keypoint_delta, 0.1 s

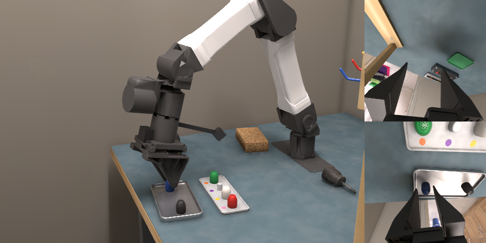R -33 471 942, -22 97 -13, 49 0 -87, 34. L 344 374 425, -37 92 -11, 56 13 -82, 75. Camera 501, -1 34 94, 100 2 0

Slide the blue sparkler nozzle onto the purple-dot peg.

R500503500507499486492499513
